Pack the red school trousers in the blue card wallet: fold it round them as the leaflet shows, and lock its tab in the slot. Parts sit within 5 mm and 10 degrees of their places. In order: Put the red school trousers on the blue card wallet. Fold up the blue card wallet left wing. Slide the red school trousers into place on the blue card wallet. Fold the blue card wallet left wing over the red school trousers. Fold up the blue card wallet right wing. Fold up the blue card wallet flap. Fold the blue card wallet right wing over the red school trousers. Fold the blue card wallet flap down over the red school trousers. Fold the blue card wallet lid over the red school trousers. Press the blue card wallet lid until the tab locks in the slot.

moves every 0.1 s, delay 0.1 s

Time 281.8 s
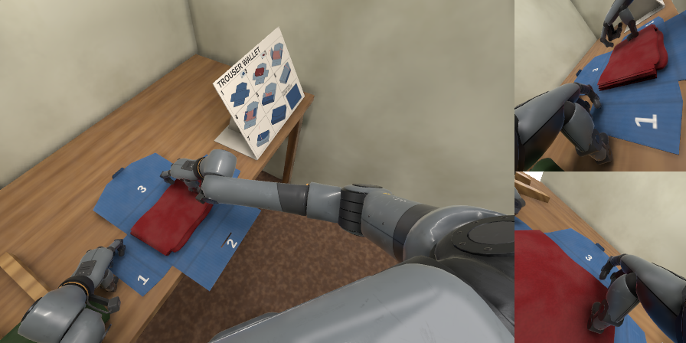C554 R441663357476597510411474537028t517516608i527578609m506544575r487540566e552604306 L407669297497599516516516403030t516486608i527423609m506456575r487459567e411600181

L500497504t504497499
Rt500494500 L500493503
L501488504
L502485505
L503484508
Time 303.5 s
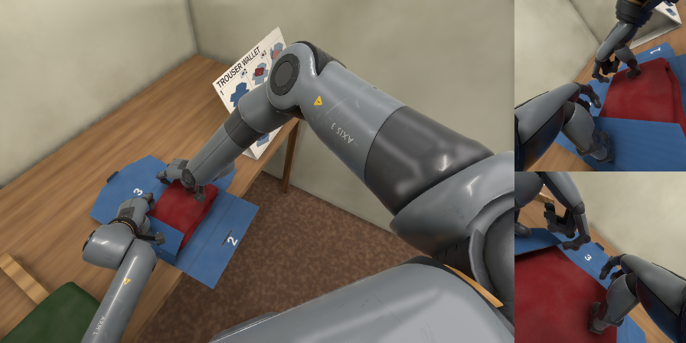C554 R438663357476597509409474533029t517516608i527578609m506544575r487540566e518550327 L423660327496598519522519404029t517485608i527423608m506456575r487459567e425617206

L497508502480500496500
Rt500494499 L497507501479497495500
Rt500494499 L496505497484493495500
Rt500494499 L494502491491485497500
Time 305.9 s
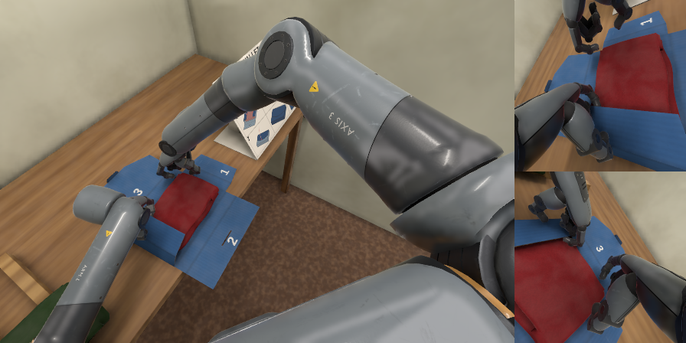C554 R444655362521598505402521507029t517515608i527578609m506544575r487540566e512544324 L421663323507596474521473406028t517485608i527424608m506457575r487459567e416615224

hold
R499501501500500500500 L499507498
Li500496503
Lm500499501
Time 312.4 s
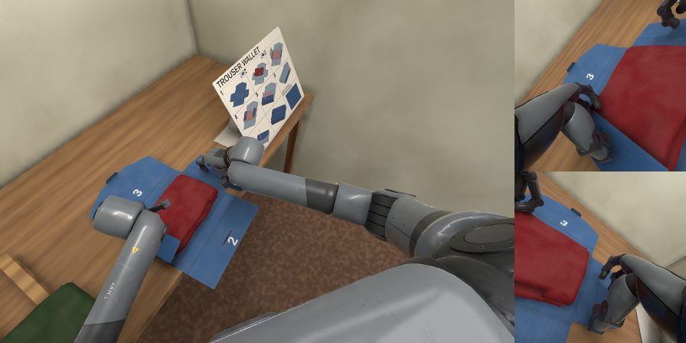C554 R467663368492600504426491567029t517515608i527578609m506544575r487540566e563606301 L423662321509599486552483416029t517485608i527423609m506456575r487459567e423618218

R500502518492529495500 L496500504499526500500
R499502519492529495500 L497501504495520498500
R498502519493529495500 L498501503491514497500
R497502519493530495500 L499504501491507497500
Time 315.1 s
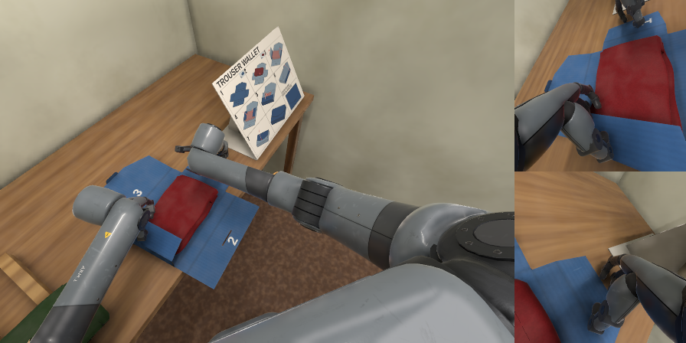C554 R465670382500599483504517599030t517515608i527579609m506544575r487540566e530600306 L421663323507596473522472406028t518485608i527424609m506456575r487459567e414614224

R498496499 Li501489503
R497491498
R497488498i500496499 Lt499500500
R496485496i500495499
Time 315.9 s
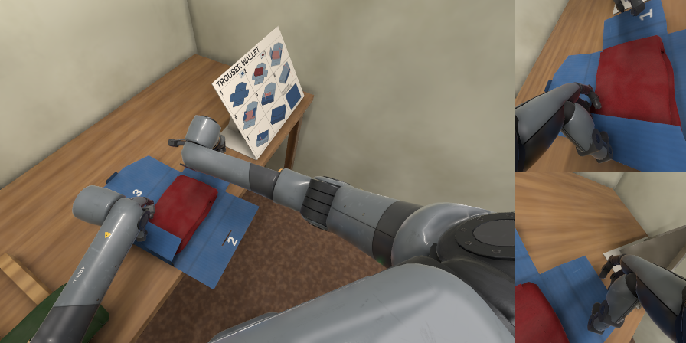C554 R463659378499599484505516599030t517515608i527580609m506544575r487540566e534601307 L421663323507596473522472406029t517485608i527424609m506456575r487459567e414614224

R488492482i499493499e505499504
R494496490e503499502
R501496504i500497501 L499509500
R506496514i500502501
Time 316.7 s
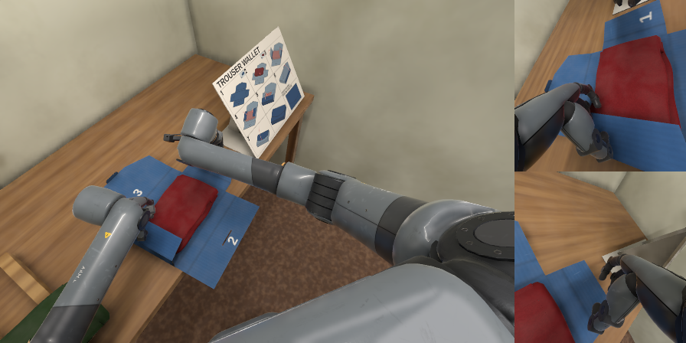C554 R463654378499599483504517598028t517515608i527577609m506544575r487540566e536599310 L421663323507596473522473406029t517485608i527422609m506456575r487459567e414614224

Ri500501500 Li501490504
hold
hold
R499502502
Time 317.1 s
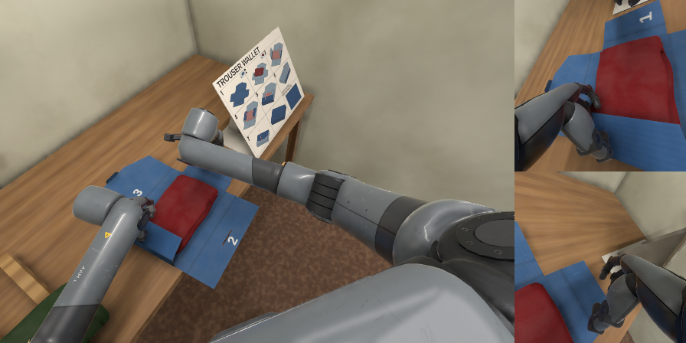C554 R463654378499599483504517599029t517515608i527578609m506544575r487540566e537599310 L421663323507596474522473406029t517485608i527422609m506456575r487459567e414614224

R498503503
hold
R498502502 Lt501500500
hold
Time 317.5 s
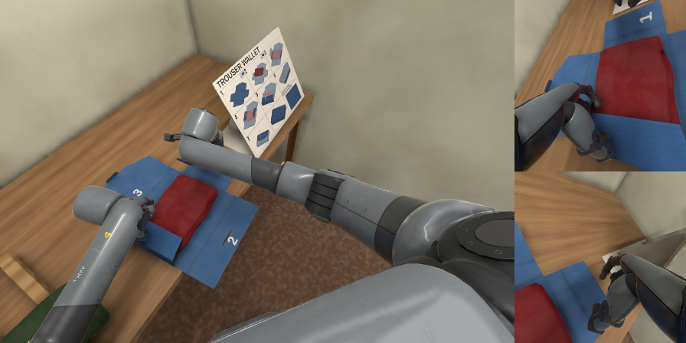C554 R463654378499599483504517599029t517515608i527578609m506544575r487540566e536598310 L421663323507596474522473406029t517485608i527423609m506456575r487459567e414614224

hold
Lt500501500
R499502502
R501509505499500500500 L500508498
R505520509497500500500 L500507498
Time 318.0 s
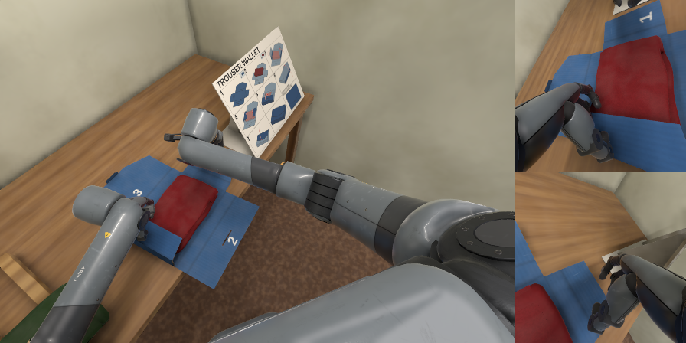C554 R463655379499599483504517599029t517515608i527578609m506544575r487540566e536598310 L421663323507596474522473406029t518485608i527423609m506456575r487459567e414614224

R506526510497500500500 L500507498i501490503
R504525509498500500500
R500519502 Li501491502
R495512492 Lt499500500
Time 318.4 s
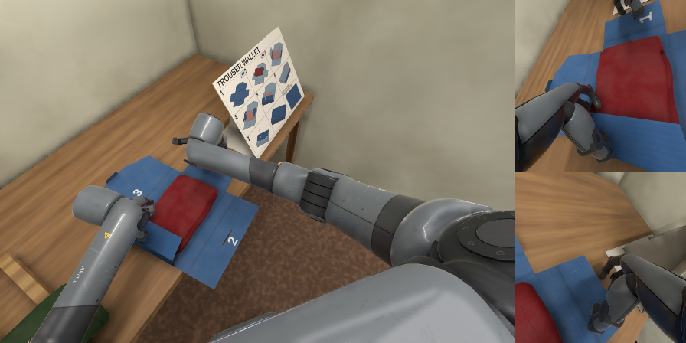C554 R465664382500598480504520598029t517515608i527578609m506544575r487540566e533598310 L422663322507596473522473406030t518485608i527422610m506456575r487459567e414614223

R492502486498500500500
R492491486495500500500 Li501492502m500500499
R492483486493500500500
R490480483493499501500
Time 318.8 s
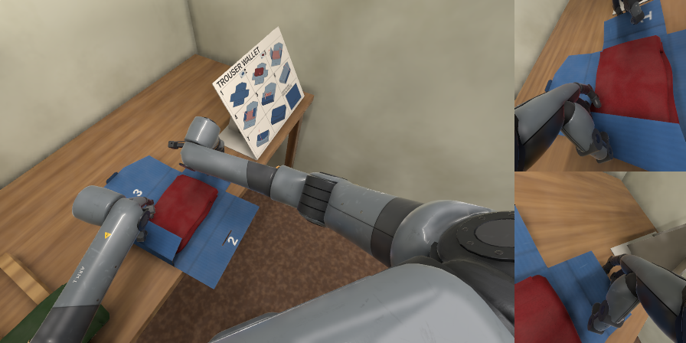C554 R462662375499597474504526597030t517515608i527580610m506544575r487540566e532599308 L421663322507596473522472406030t517485608i527421609m506456575r487459567e414614223

R489481480493498502500i500497499e506500503 Li501493502
R489485479494496504500e509501502 Lt501499500e498499501
R489490478494494507500i500497499e511505497
R489495477494492509500 Li501494502
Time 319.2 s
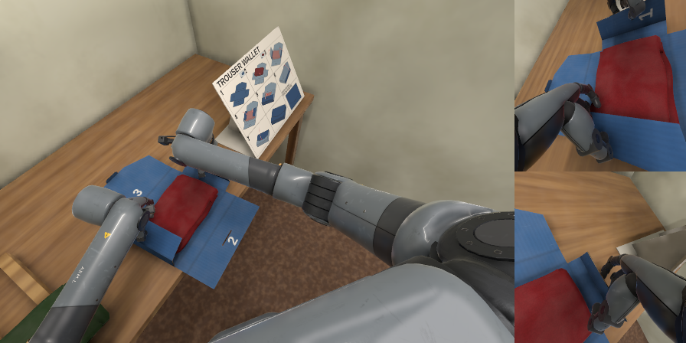C554 R458655367496594467499533594029t517515608i527578609m506544575r487540566e535599309 L422663322507596473522472406030t517485608i527421609m506456574r487459567e414614223

R489499476496491510500
R489503475497492511500i500498500
R490509478502494509500
R492515482509496506500 Li501495503
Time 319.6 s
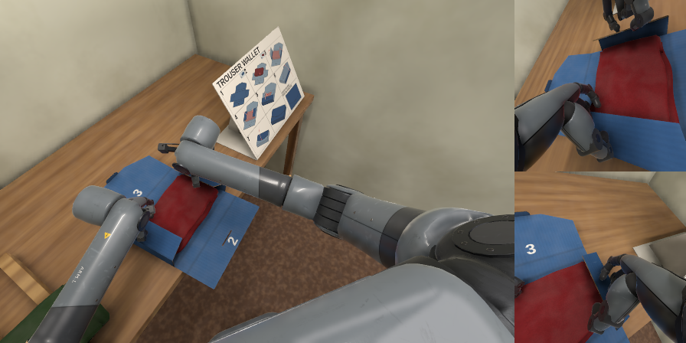C554 R453655356486591462482536592028t517515608i527576608m506544575r487540566e540604304 L422663322507596473522472406029t518484608i527421609m506456574r487459567e414614224

R494517487512498504500i500500501
R496515493511500503500i500501501 Lt499501500
R498510498507501502500 Li500496502
Ri500502501
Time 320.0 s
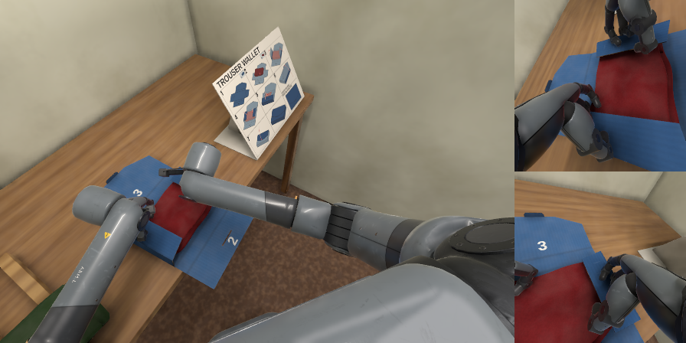C554 R451661351481595476478520596028t517515608i527575609m506544575r487540566e545609298 L422663323507596473522472406030t517485608i527421609m506456574r487459567e414614224

Ri500503501
Lm500500501
R500502501 Li500496502
Ri500503501
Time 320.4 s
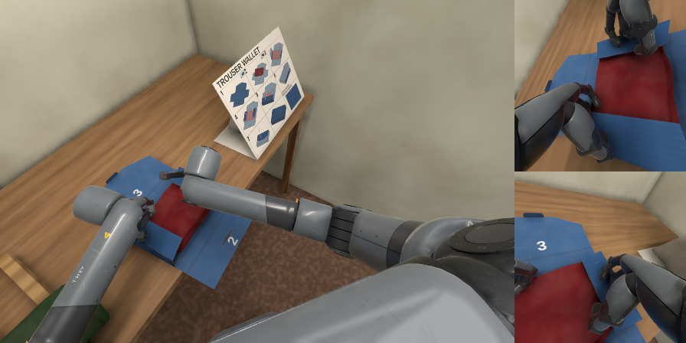C554 R451661351481595477479518596028t517515608i527576609m506544575r487540566e546610297 L422663322507596473522472406030t517485608i527422609m506456575r487459567e414614224

Li500497502
hold
Ri500502500
Li500497502
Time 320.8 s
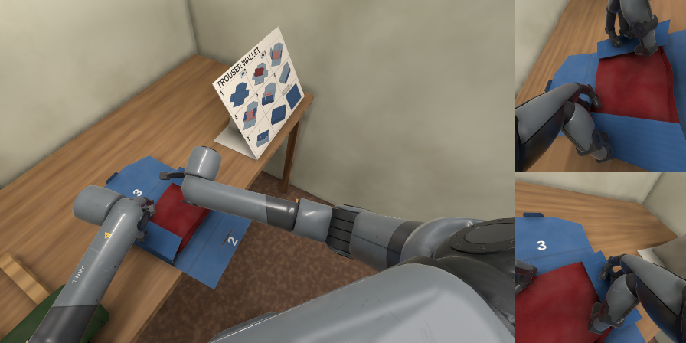C554 R451661351481595477479518596029t517515608i527578609m506544575r487540566e546610297 L422663323507596473522472406030t517485608i527422609m506456575r487459567e414614224

hold
Li500497502
R501497503498500499500
R505485507492500497500
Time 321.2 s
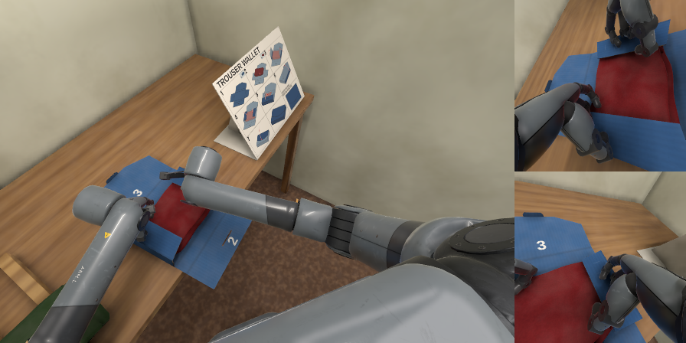C554 R451661352481595476479520596029t517515608i527578609m506544575r487540566e546610297 L422663323507596473522472406030t517485608i527422609m506456575r487459567e414614224

R511474510490501496500 Li500498502
R518470511496503495500
R523474505504500495500i500499500e518497507
R523484488510490497500e533502498
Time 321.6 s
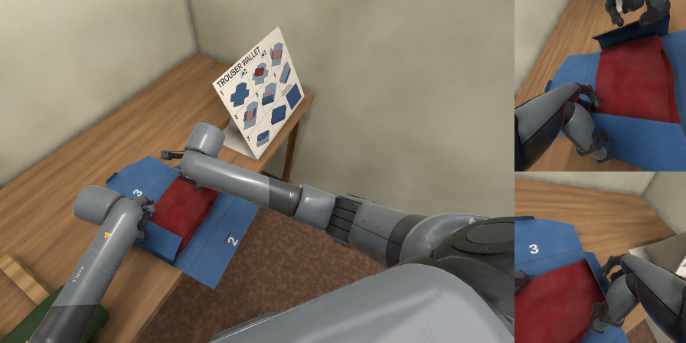C554 R457650355486595471483527595030t517515608i527579609m506544575r487540566e546607301 L422663322507596473522472406029t517485608i527423609m506456575r487459567e414614223

R520496470513478501500i500498500 Lt500499500
R516505456514469504500 Lt501499500
R513509449514463505500
R510510447513460505500 Li500497502
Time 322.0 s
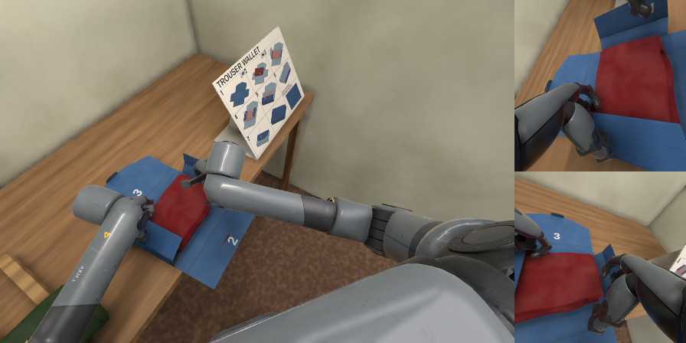C554 R466649339491599488444505583029t517515608i527577609m506544575r487540566e569608294 L421663323507596473522472406029t517484608i527423609m506456575r487459567e414614224

R508510448513460506500e546486491
R507510449513460506500
R509513452512463506500
R514518458509471505500
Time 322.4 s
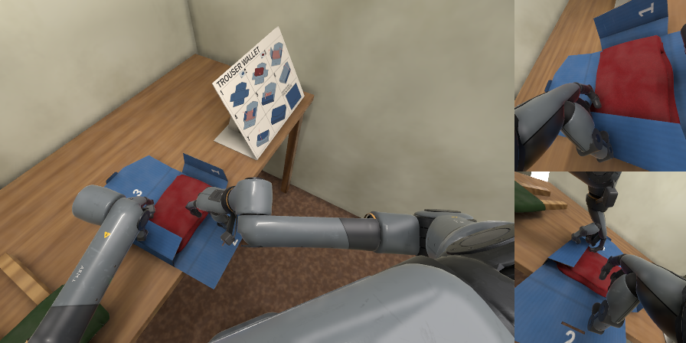C554 R469652320487599500411488544029t517515608i527577609m506544575r487540566e583604292 L421663323507596473522472406029t518484608i527423609m506456575r487459567e414614224

R520525466506480503500
R524531476502490502500 Lt499501500
R523532486
R515527493
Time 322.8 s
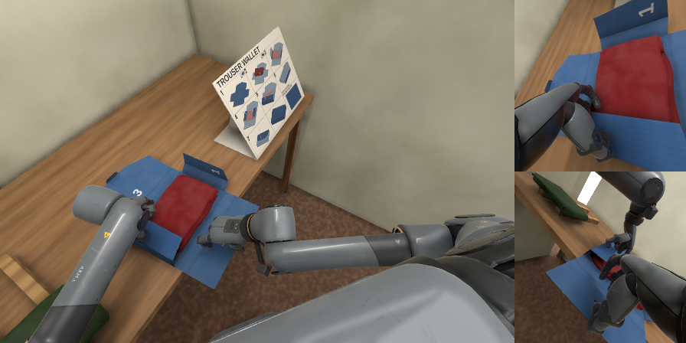C554 R478663307483598504404482520029t517515608i527577609m506544575r487540566e594599287 L422663323507596473522472406029t517485608i527423609m506456575r487459567e414614224

R505519498500500500500
R500513500
R499508500
R500504500 Lm500500499
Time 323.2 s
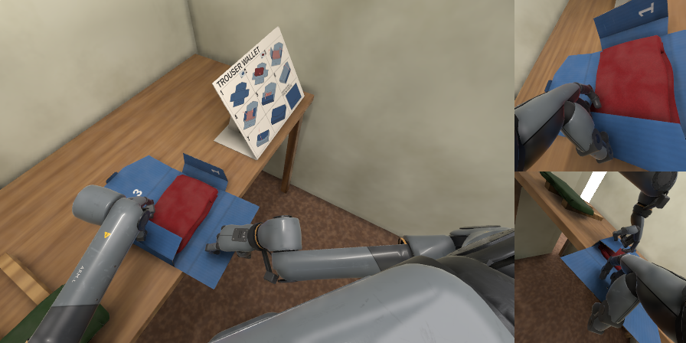C554 R481671305482598504404482520029t517515608i527577609m506544575r487540566e595600283 L422663323507596473522472406029t517485608i527423609m506456575r487459567e414614224

Li500496502
hold
Lm500501500
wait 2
Li500496501
R500499500
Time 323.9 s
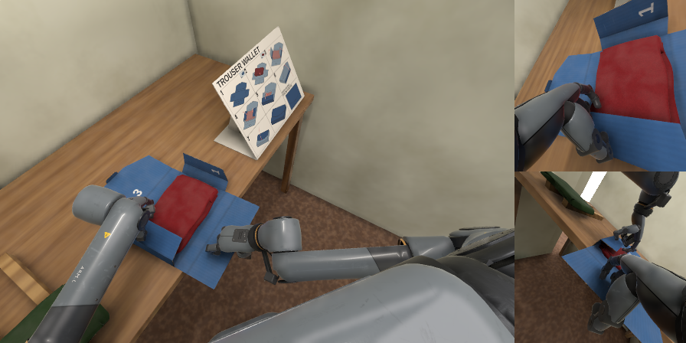C554 R481671305482598504404482520029t517515608i527577609m506544575r487540566e595601282 L422663323507596473522472406029t517485608i527423609m506457575r487459567e414614224

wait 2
Lt500499500i500496502
Lt501499500m500499500
R497500502 L500507497i500497503
R494500503 L500508497t501500500
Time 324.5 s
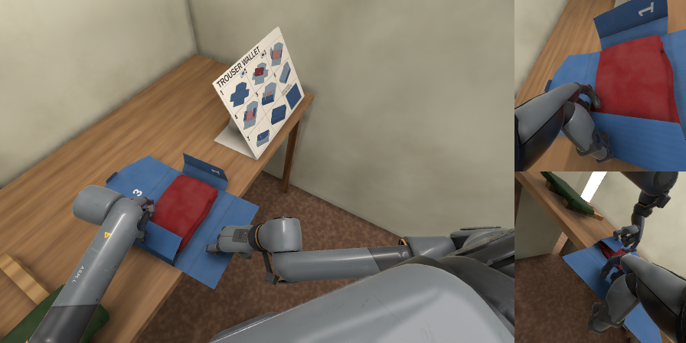C554 R481671305482598504404482520029t517515608i527577609m506544575r487540566e595600282 L422663322507596473522472406029t517485608i527422608m506457575r487459567e414614224

R493500503 Li500497503
R493500503 L500509497
R494500503
R496501503
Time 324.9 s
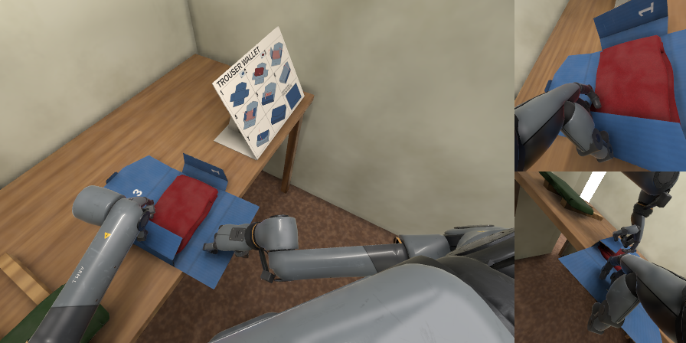C554 R479671306482598504404482520029t517515608i527577609m506544575r487540566e593601283 L421663322507596473522473406029t518485608i527423609m506456575r487459567e414614223

hold
hold
R498496501 Li500496503
R497492501 Lt499501500
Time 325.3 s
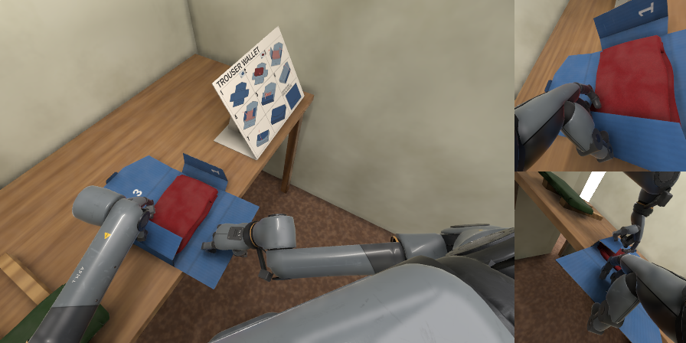C554 R478671307482598504404482520029t517515608i527577609m506544575r487540566e593602284 L421663323507596474522473406029t518485608i527423609m506456575r487459567e413614223

R497487502t500501500
R496484503 Li500495503
R495481503
R492479504500499500500
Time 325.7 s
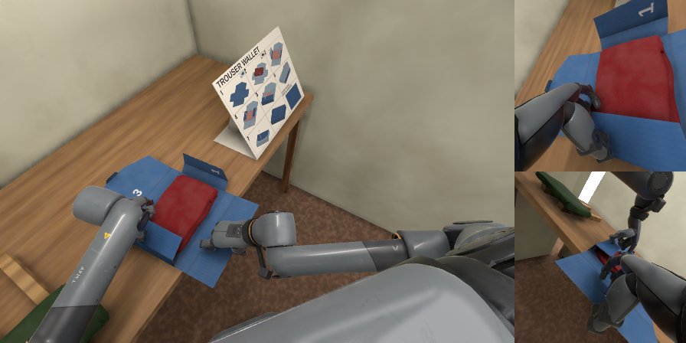C554 R477666307483598504404482521030t518514608i527577609m506544575r487540566e593600285 L421663323507596474522473406029t517485608i527423609m506456575r487459567e413614223

R489479506
R485479507t499502499 L499509497
R480481510t499503498
R477484511 L500509497
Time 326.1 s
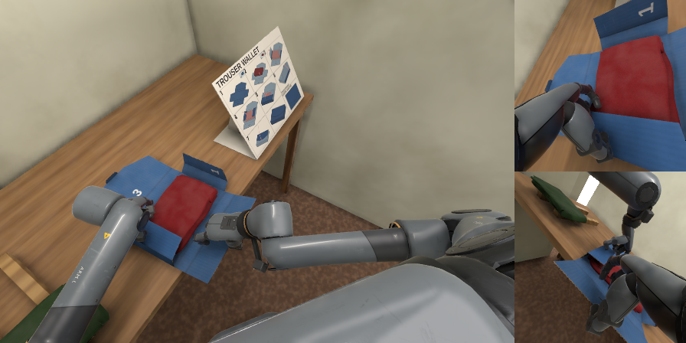C554 R473656309483598504404482520031t518513609i527577609m506544575r487540566e591599292 L421663323506596474522473406030t517485608i527422609m506456575r487459567e413614224

R479488510t498504498
R486492507 Lm500501500
R500496501e502496503 Li500497502
R511498495e512493497
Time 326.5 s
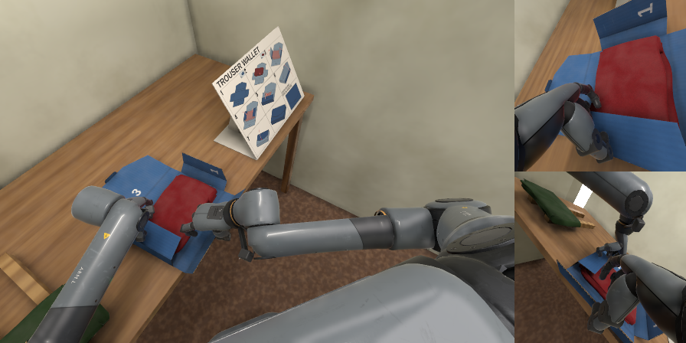C554 R468652312483598504404483520028t517516607i527577609m506544575r487540566e587599295 L421663322507596474522473406030t517485608i527422609m506456575r487459567e414614223

R516500493 Lt500499500
R514501494t499499500
R508502496t500498501
Lt501500500
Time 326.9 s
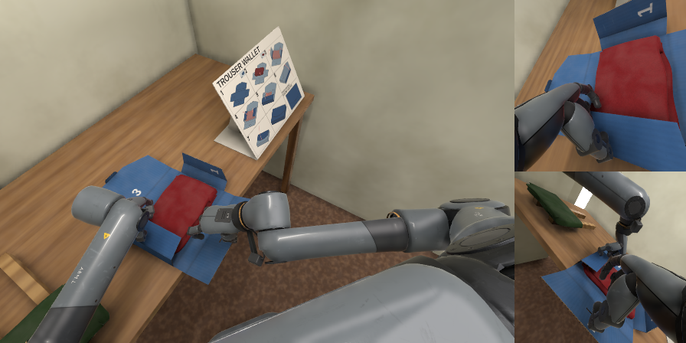C554 R473651309482598504404482520027t517517607i527577609m506544575r487540566e593596293 L421663322507596474522473406029t517485608i527422609m506457575r487459567e413614223

hold
Rt501499500
R501502503500501500500
R511510515501508503500
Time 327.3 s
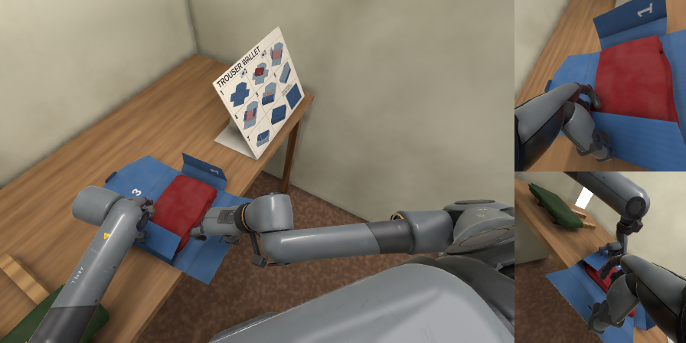C554 R474651309482598504404482520029t517515608i527577609m506544575r487540566e594596292 L421663322507596474522473406029t518485608i527422609m506457575r487459567e414614223

R523519529501514505500 Li500497503
R530524537501517505500
R531523540501518503500
R528521541501518501500
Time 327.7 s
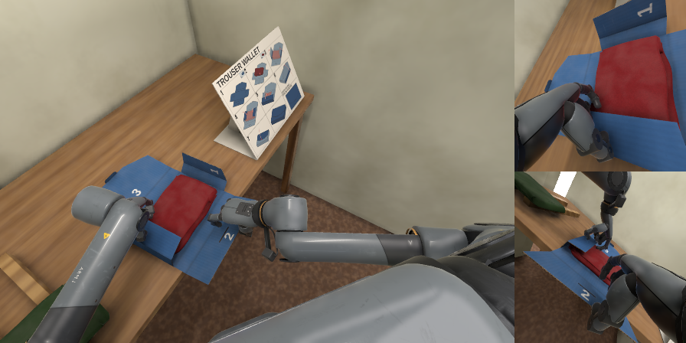C554 R484659321478597509411476538029t517515608i527577609m506544575r487540566e598598283 L421663322507596474522473406029t518485608i527423609m506457575r487459567e413614223

R523519540501517500500 Lt499500500
R513514536501514500500
R503509531501511500500
R493502526501508500500
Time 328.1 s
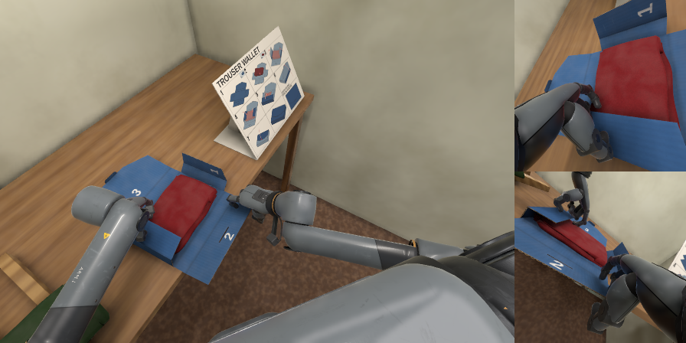C554 R492666337480597515422475557029t517515608i527577609m506544575r487540566e597602275 L421663322507596474522473406028t517485608i527423609m506457575r487459567e413614223

R487495521501505501500
R485484516502503502500
R484474514503502503500
R480469514503501503500
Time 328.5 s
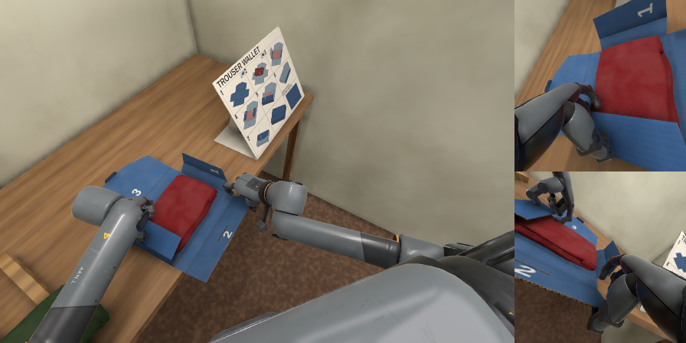C554 R487662345479596518426472562029t517515608i527577609m506544575r487540566e591606276 L421663322507596474522473406028t517485608i527423609m506457575r487459567e414614223

R475469515502501502500 Li500496502
R472475516500501500500 L501509497
R471482516t499501500 Lt500501500
R475489513499500498500
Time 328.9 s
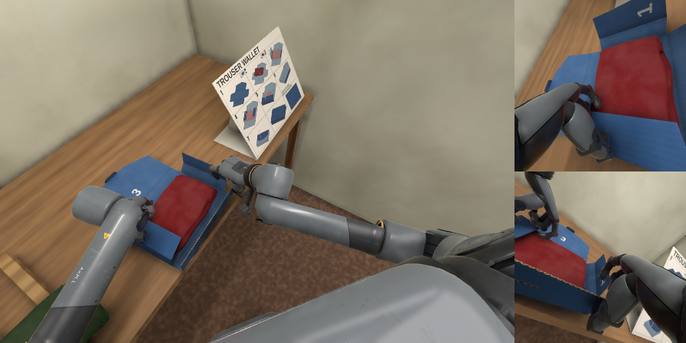C554 R475649352477595520428470562029t518515608i527577609m506544575r487540566e582608286 L421663322507596474522473406028t517485608i527423609m506457575r487459567e414614223

R482494509498500498500
R491498505
Lt501500500
Rt500501499
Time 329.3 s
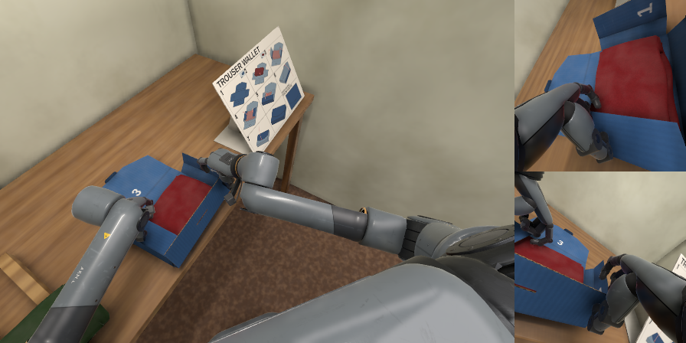C554 R471647354479596518427472563029t517515608i527577609m506544575r487540566e578608290 L421663322507596474522473406029t517485608i527423609m506457575r487459567e414614223

hold
Li500496503
hold
R499501502500501500500t500498502i500503502
R500501503499505502500t500491511i500508510 L500508498i500495503
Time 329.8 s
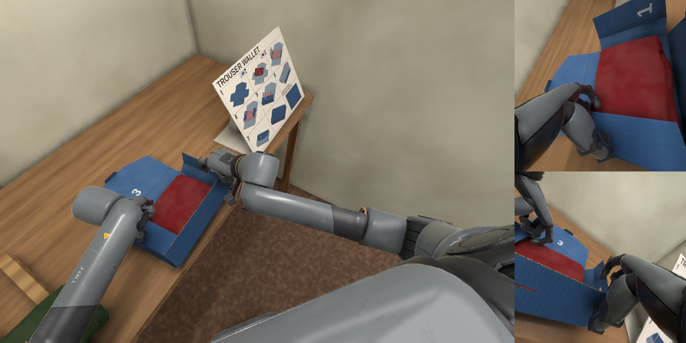C554 R471647354479596519427472563029t517515608i527577609m506544575r487540566e578608290 L421663322507596474522473406029t518485608i527423609m506457575r487459567e414614223

R501501505497510504500t501485515i501513515 L500507499
R502502505496513505500t502481512i501513512e491510486
R502502505496514505500t503483505i501513506 L500507499
R501503505496513504500t503487500i501514500
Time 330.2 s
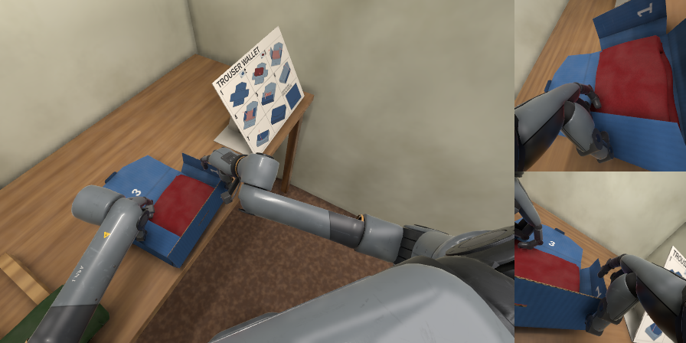C554 R471647356476595518437471572052t517499622i528591624m506544575r487540566e576611286 L421663323507596473522472406029t518485608i527423609m506457575r487459567e413614224

R501503505496513503500t503494499
R502504505496512502500
R502504506496511501500t501500500
R502504506496511501500t500501500 Li501494502
